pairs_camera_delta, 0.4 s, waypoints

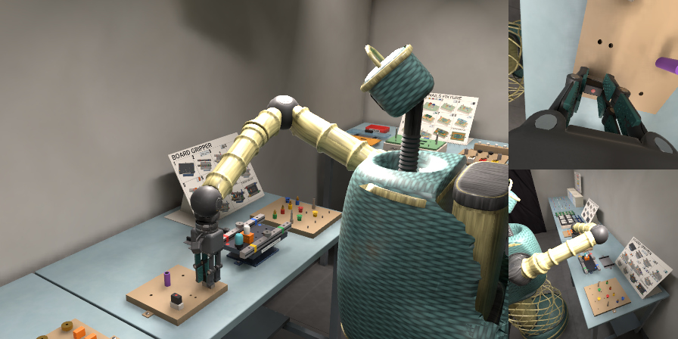R -133 306 1422, -1 95 32, -81 -19 55, 27. Base. Camera 783, 0 -95 -32

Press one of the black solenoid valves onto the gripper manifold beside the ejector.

position x=+0 y=-17 z=-5 rotation rx=+0.0 ry=+0.0 rz=+0.0 grip=-27 | base forward=+0 left=+0 turn_left=+0.0
